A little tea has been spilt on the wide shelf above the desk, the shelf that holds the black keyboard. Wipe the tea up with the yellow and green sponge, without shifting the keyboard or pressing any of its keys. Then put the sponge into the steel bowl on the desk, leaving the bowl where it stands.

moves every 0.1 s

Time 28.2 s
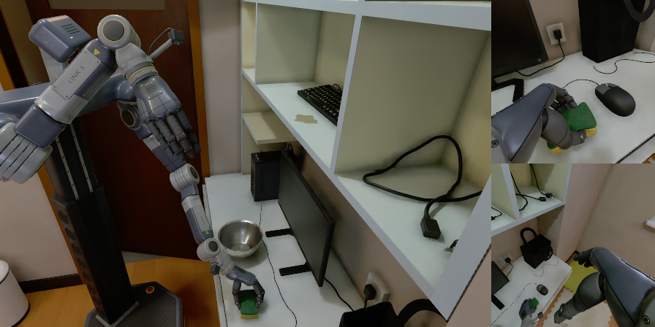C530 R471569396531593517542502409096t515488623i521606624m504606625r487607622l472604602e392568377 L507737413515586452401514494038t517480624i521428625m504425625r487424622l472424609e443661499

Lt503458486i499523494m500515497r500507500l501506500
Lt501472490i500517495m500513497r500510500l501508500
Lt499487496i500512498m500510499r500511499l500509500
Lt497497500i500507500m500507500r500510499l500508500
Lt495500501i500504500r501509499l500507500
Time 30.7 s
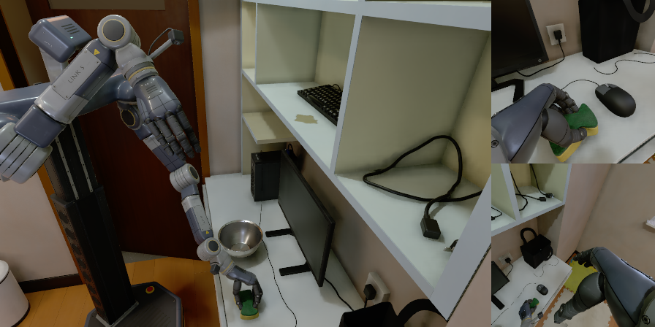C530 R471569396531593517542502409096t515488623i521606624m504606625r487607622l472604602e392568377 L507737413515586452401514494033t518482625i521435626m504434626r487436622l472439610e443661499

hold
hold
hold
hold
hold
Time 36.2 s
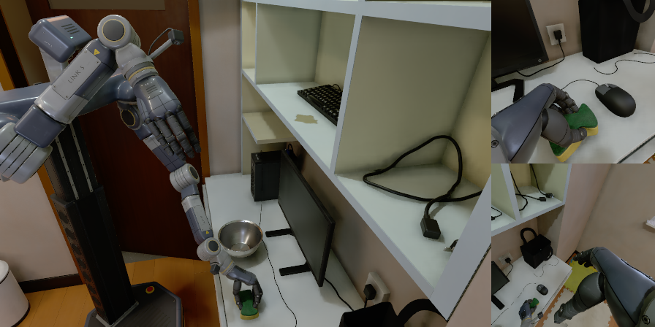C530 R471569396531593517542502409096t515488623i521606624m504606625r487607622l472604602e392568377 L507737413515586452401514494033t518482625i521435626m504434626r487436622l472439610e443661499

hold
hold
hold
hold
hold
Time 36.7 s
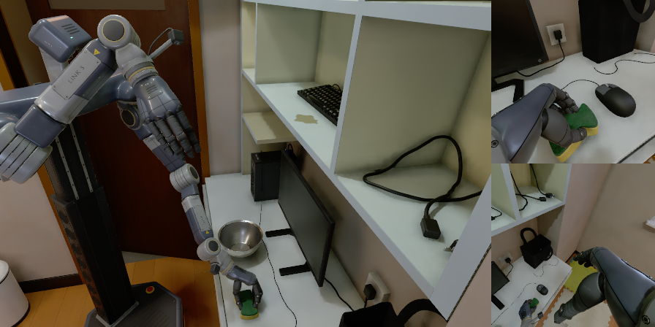C530 R471569396531593517542502409096t515488623i521606624m504606625r487607622l472604602e392568377 L507737413515586452401514494033t518482625i521435626m504434626r487436622l472439610e443661499

hold
hold
hold
hold
hold
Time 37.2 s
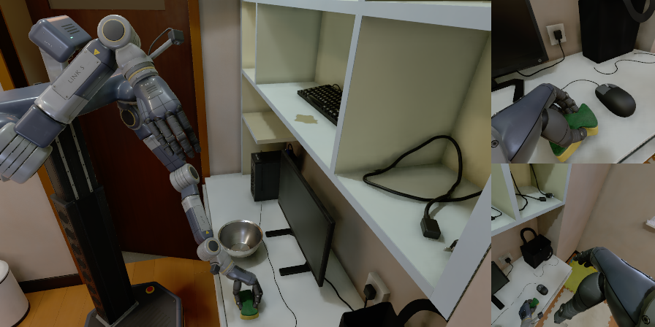C530 R471569396531593517542502409096t515488623i521606624m504606625r487607622l472604602e392568377 L507737413515586452401514494033t518482625i521435626m504434626r487436622l472439610e443661499

R499499501 L498499500
R499498501 Le503497499
hold
L499500501
R498500500
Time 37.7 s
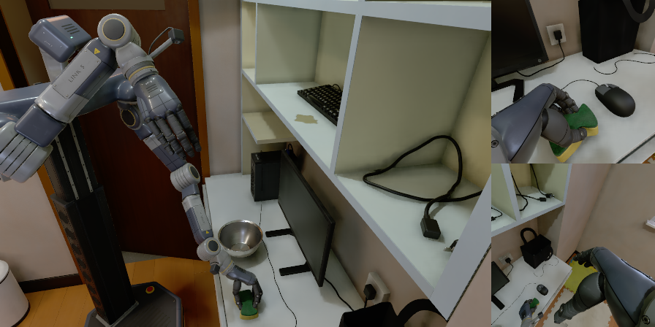C530 R471569396531593517542502409096t515488623i521606624m504606625r487607622l472604602e393568377 L507737413515586452401514494033t518482625i521435626m504435626r487436622l472439610e443661499

hold
hold
hold
hold
hold
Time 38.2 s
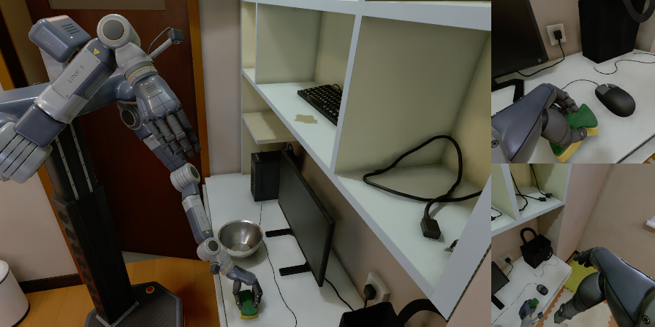C530 R471569396531593517542502409096t515488623i521606624m504606625r487607622l472604602e392568377 L507737413515586452401514494033t518482625i521435626m504435626r487436622l472439610e443661499

hold
hold
L499499501
hold
hold
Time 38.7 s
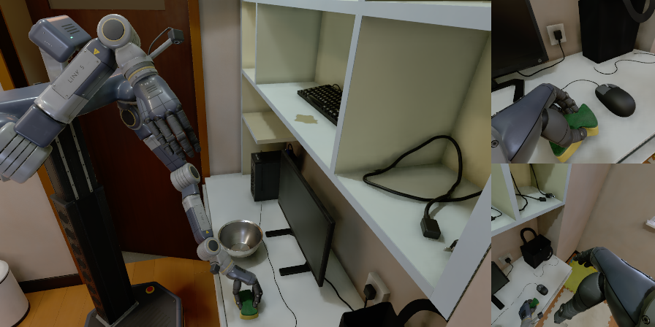C530 R471569396531593517542502409096t515488623i521606624m504606625r487607622l472604602e392568377 L507737413515586452401514494033t518482625i521435626m504435626r487436622l472439610e443661500

hold
hold
hold
L499499500
Re501500499 L499496500e501495497
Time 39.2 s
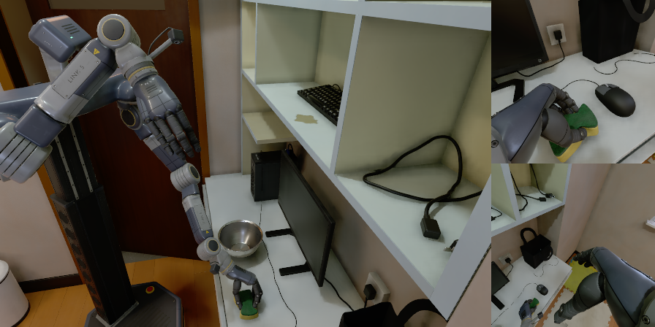C530 R471569396531593517542502409096t515488623i521606624m504606625r487607622l472604602e392568377 L507737413515586452401514494033t518482625i521435626m504435626r487436622l472439610e443661500

R499500501e500499497 L499492500e501492497
Re500497495 L499489500e501488497
R498501500e500497494 L499486501e501486498
Re500496494 L499484501e501484498
Re500495494 L499482501e501482497
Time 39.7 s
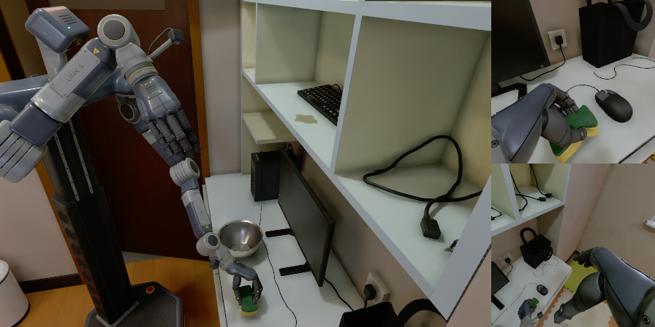C530 R471569396532593517542502409096t515488623i521606624m504606625r487607622l472604602e392566374 L507730413515586452401514494032t518482625i521435626m504435626r487436622l472439610e443655500

Re500494493 L499480501e501480497
Re499493493 L499479501e501479497
Re499493494 L499479501e501479497
Re499493494 L499479500e501479497
Re499493495 L499479500e501479497
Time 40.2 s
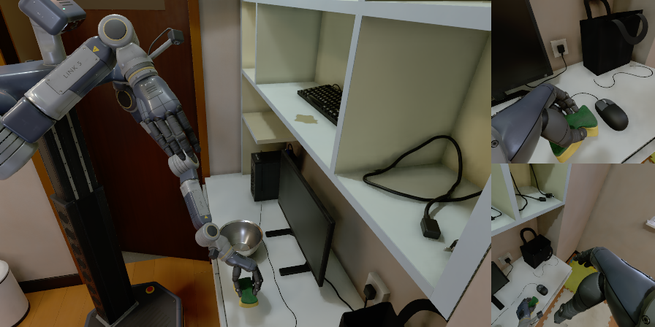C530 R471569396532593517542502409096t515488623i521606624m504606625r487607622l472604602e391562371 L507719413515586452401514495032t518482625i521435626m504435626r487436622l472439610e443644500

Re499493495 L499480501e501480497
Re499494496 L499482501e501482497
R498499501e500495497 L499485501e501485497
Re500496498 L499487501e501487497
L499490501e501490498
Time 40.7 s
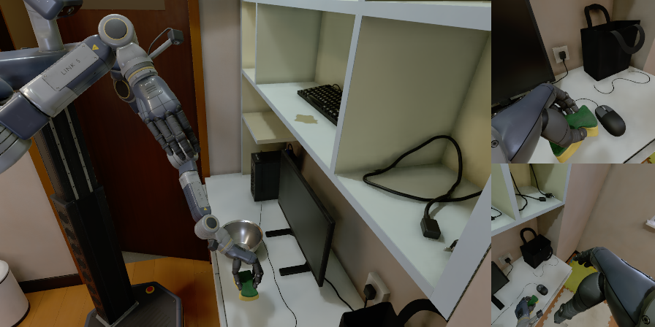C530 R471569396532593517542502409096t515488623i521606624m504606625r487607622l472604602e391559368 L507710413515586452401514494032t518482625i521435626m504435626r487436622l472439610e443635500

R499499501 L499493501e501494498
hold
hold
hold
hold
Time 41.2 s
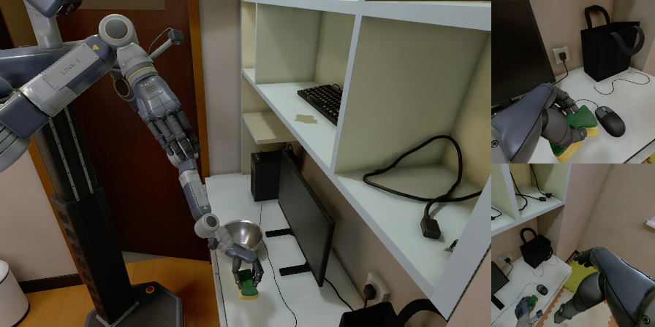C530 R471569396531593517542502409096t515488623i521606624m504606625r487607622l472604602e391558368 L507710413515586452401514494032t518482625i521435626m504435626r487436622l472439610e443634500

L499486506500498500500
L499472511500496500500
L499462516500495500500
L499455518500494500500e494505524
L499451519500493500500e495504521
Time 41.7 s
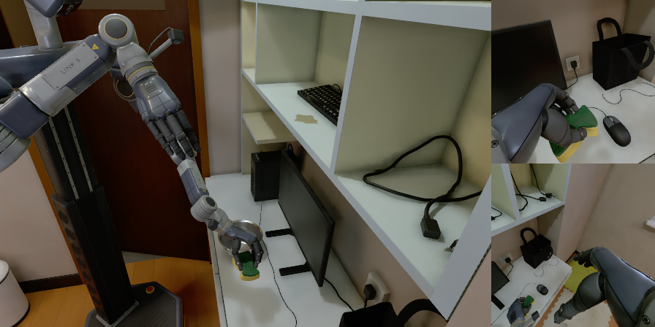C530 R471569396532593517542502409096t515488623i521606624m504606625r487607622l472604602e391558368 L507691420519586453402514485032t518482625i521435626m504435626r487436622l472439610e440637511

L499451519500494500500e495503517
L499452519500494500500e495502513
L500452519500493500500e498500509
L499452519500493500500e501499506
L499451519500493500500e505497504
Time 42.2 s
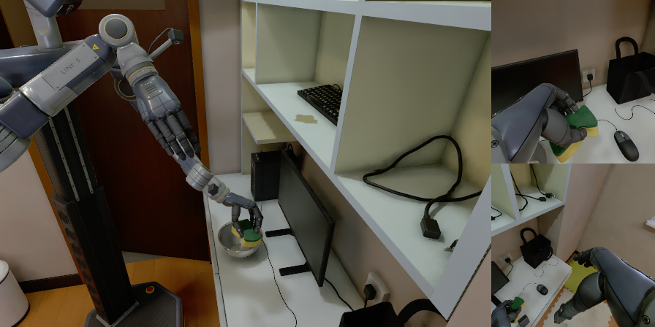C530 R471569396531593517542502409096t515488623i521606624m504606625r487607622l472604602e391558368 L507665431525586456405514473032t518482625i521435626m504435626r487436622l472439610e438638518

L499451519500493500500e509495502
L500451519500493500500
L500451518500494500500
L499451518501494500500
L499450518501493499500e522486496
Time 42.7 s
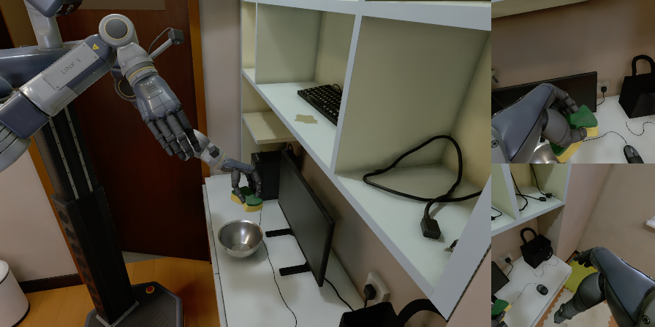C530 R471569396531593517542502409096t515488623i521606624m504606625r487607622l472604602e391558368 L508638442530586460409514461032t518482625i521435626m504435626r487436622l472439610e443635518

L500450518500493499500e525483495
L500451518500493500500e525481493
L499451519500493500500e526479491
L499450519500493500500e527477491
L499453518500493500500e525475490
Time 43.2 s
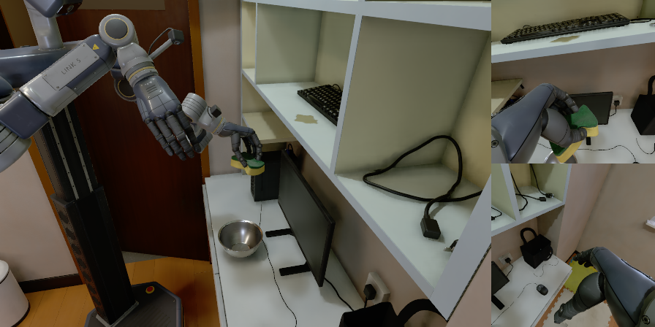C530 R471569396531593517542502409096t515488623i521606624m504606625r487607622l472604602e391558368 L509611452536586464415514449032t518482625i521435626m504435626r487436622l472439610e456625515

L499464513500495500500e519479492
L499475509500497500500
L499479506500498500500e506493488
L499479505500498499500e494505471
L499480506500497499500e480515451
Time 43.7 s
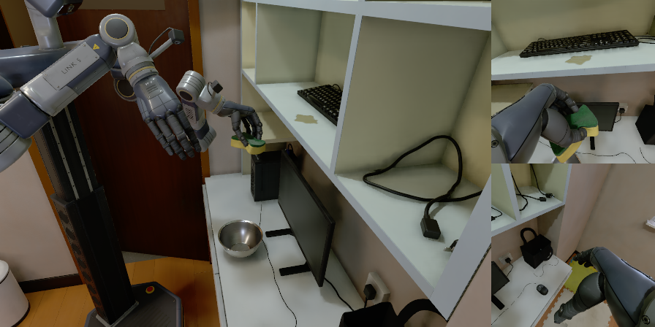C530 R471569396531593517542502409096t515488623i521606624m504606625r487607622l472604602e391558368 L509597457538586465418514444032t518482625i521435626m504435626r487436622l472439610e461620507

L499475510501496500500e475510438
L499466515501494500500e479495434
L501460518501493500500e488480441
L505458522501492500500e499469455
L513459526500492499500e506466469
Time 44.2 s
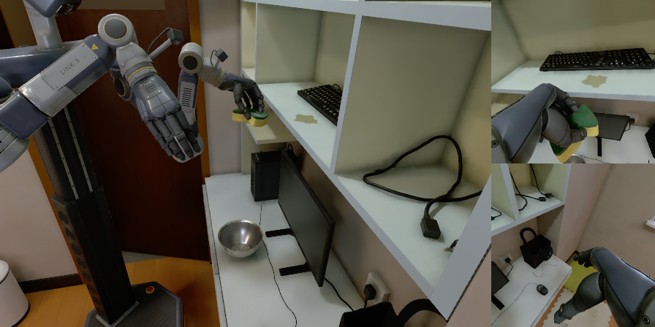C530 R471569396532593517542502409096t515488623i521606624m504606625r487607622l472604602e391558368 L511577466541586470425514435033t518482625i521435626m504435626r487436622l472439610e453614476

L523465529500494499500e508467478
L532475530e506471483
L538487530e507478492
L539495527500499499500e511486504
L535499523
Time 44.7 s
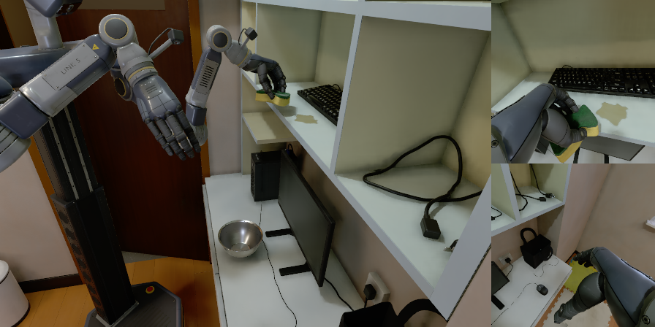C530 R471569396532593517542502409096t515488623i521606624m504606625r487607622l472604602e391558368 L530569481542586472427513433033t518482625i521435626m504435626r487436622l472439610e458599470

L528501518
L520501513
L512500509
L505499504
hold
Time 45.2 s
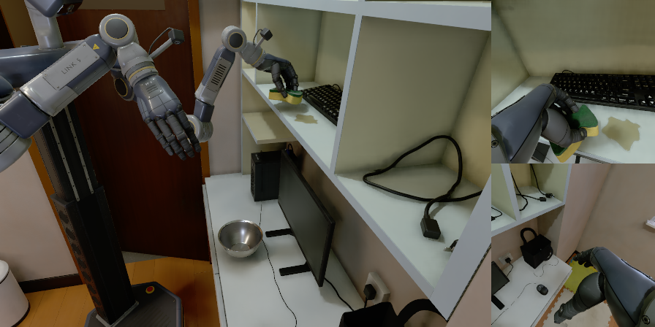C530 R471569396531593517542502409096t515488623i521606624m504606625r487607622l472604602e391558368 L539570486542586472428514432033t518482625i521435626m504435626r487436622l472439610e462598474

L498499500
hold
hold
hold
L498500500
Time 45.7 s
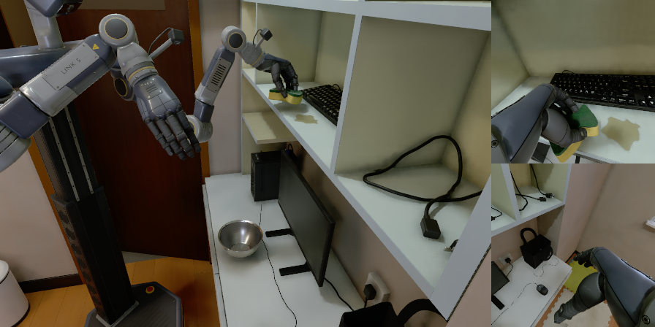C530 R471569396531593517542502409096t515488623i521606624m504606625r487607622l472604602e391558368 L539570486543586472428514432033t518482625i521435626m504435626r487436622l472439610e461598474

hold
hold
L503505499
L509511498
L512514498
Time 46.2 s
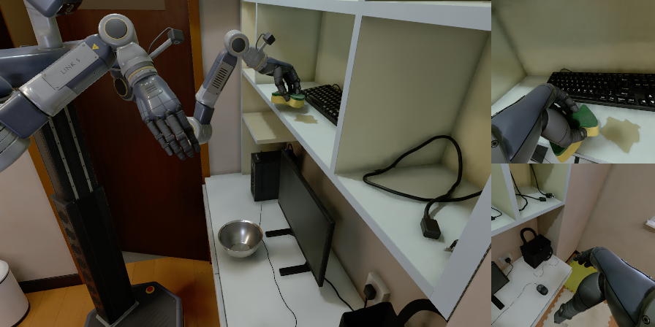C530 R471569396532593517542502409096t515488623i521606624m504606625r487607622l472604602e391558368 L542573485543586472428514432033t518482625i521435626m504435626r487436622l472439610e461599474

L512513497
L510511498
L507508497501500500500
L504505491
L503502484
